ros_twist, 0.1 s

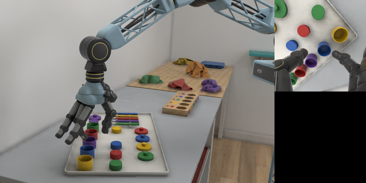R 915 187 105, 0 0 -100, 84 54 0, 62, tips 0 -44 176, 30 117 164, 0 41 178, -30 117 164. Base. Camera 962 1182 510, -18 -95 -25, -98 18 4

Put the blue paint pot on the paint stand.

twist: {linear: {x: 0.045, y: -0.019, z: -0.042}, angular: {x: 0.00, y: -0.03, z: -0.14}}
gripper: {position: 0.062}
thumb: {thumb_x: 0.000, thumb_y: 0.000, thumb_z: 0.000}
index: {index_x: 0.000, index_y: 0.000, index_z: 0.000}
middle: {middle_x: 0.000, middle_y: 0.000, middle_z: 0.000}
ring: {ring_x: 0.000, ring_y: 0.000, ring_z: 0.000}
cmd_vel: {linear: {x: 0.000, y: 0.000}, angular: {z: 0.00}}
